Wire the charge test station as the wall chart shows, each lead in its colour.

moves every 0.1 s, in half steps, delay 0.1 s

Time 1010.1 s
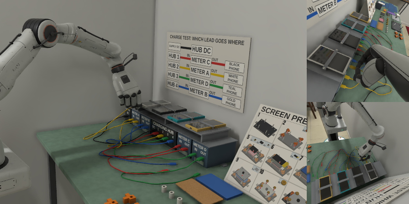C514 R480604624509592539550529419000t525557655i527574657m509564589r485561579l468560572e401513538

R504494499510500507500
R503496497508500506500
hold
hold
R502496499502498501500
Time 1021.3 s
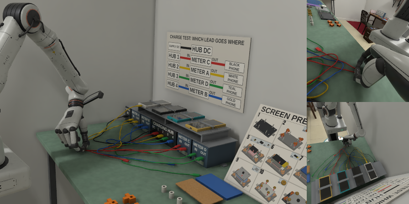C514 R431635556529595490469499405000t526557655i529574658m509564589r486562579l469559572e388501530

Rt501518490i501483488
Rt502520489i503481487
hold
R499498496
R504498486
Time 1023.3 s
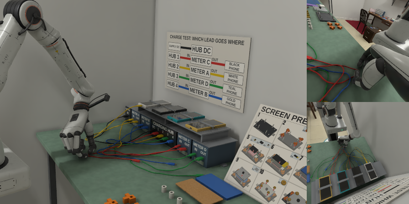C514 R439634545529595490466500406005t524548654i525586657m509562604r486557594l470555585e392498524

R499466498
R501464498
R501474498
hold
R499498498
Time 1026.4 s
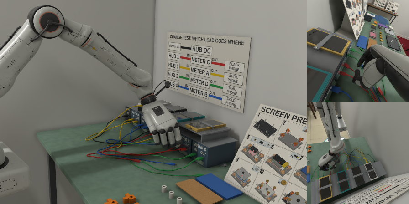C514 R523621546522595523546511412001t524550655i526583657m509562605r486557594l470555585e414504511

R507506504
R517512510502502499500
R522518512502504499500
R522522512502504501500
R517520508502502499500
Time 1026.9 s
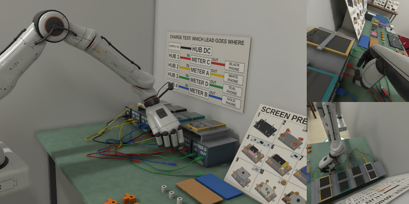C514 R527624548523595523544511411001t524550655i526583657m509562605r486557594l470555585e417507513

R509518504
R500510500
hold
R499498498
R500498500
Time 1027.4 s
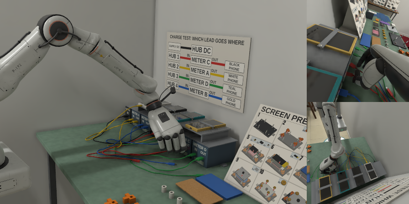C514 R529628549523594524544512411001t524550655i526583657m509562605r486557594l470555585e420510515

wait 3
R498498499
hold
hold
Rt500501500i500499500
Rt500505500i501495500
Rt500505500i501495500
Rt500505500i501495500
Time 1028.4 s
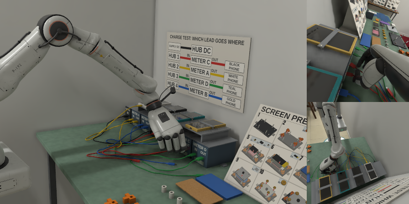C514 R529628549523594524544512411000t524553655i526580657m508562605r486557594l470555585e420510515

Rt500504500i501495500
Rt500504500i500495500
Rt500500499i499498499
Rt501506497i501493496m500500498r500500498l500500498
Rt502511494i502489493m501500495r500500496l500500496
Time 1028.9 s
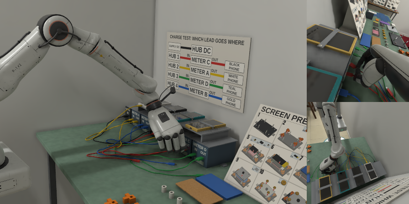C514 R529628549523594524544512411000t524557655i527576657m509562605r486557593l470555584e420510515

Rt501509496i501491495r500500496l501500496
Rm500500495r500500496l501501496
Rm500500496r500500496l501501496
Ri502491495m500500496r500501496
Rm500500496r500501496l500501497
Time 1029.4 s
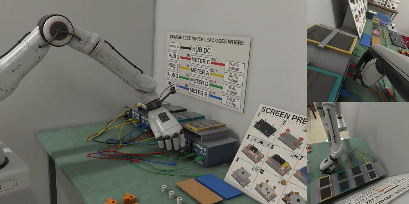C514 R529628549523594524544512411000t524558655i526575657m509562597r486557587l470556578e420510515

R501498498m500500496r500501496l500501497
R503496495m500500496r500501496l500501497
R503496495m500500496r499501496l500501497
R503496495t502510495i502489494m500501497r499501497
R505496495t502512494i502488493m500502498r499502498l500501498
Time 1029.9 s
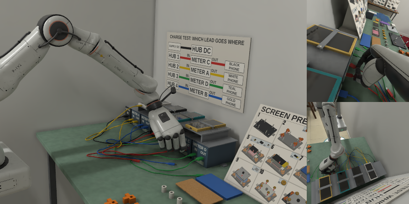C514 R529628548523594524544512411000t524558655i527575657m509562591r486558581l469558573e420510514

Rt502514493i502486492m500502498l500501499
R503498497t502516491i503485490r500502499
Rt502517490i502483489r500502499
Rt500519489
Ri502482488
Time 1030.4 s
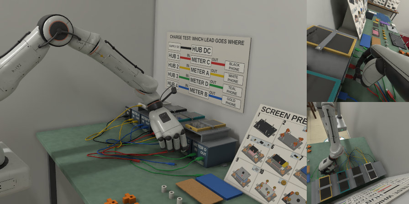C514 R530628548523594524544512411000t524558655i526575657m509564589r486561579l469559572e421510514

Rt503517491i503483490
Rt503518489i504482488
R501496498
R505496496t503519489
R507496496t503517490i503483489
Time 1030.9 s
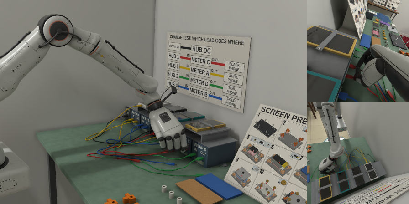C514 R530627548523594524544512411000t524558655i526575657m509564589r486561579l469559572e421510514

R507496496t503518490i504482489
R508496500i504481488
Rt503519489
R507498504
R507498504
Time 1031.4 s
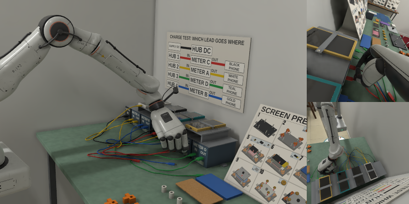C514 R532627547523594524544512411000t524559655i526575657m509564589r486561579l469559572e422511514

hold
R505496505
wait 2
R496496499t503517490i504483489m500500501r500500501l500500501
R488496493t502508494i502492493m500501504r500500504l501498505
R490498494t501497499i500503498m500498508r500495507l502496507
